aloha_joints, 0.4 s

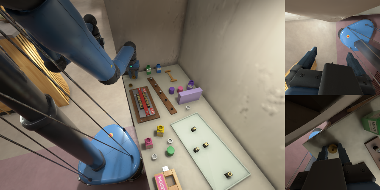R joints -44 20 66 0 -86 -5, 423 113 19, 0 0 -100, 76 -65 0, 35. L joints 27 -15 130 0 -113 -62, 300 329 143, 1 1 -100, -56 -83 -1, 94. Torso joints 845. Base. Camera 91 -536 629, 34 57 -75, 82 -57 -6
[0.478, -0.269, 2.262, 0.000, -1.980, -1.077, 1.00, -0.765, 0.355, 1.145, -0.001, -1.503, -0.095, 0.37, 0.845, 0.000, 0.000, 0.000]

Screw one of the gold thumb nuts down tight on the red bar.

[0.478, -0.269, 2.262, 0.000, -1.980, -1.077, 1.00, -0.765, 0.352, 1.141, -0.001, -1.489, -0.096, 0.01, 0.845, 0.000, 0.000, 0.000]
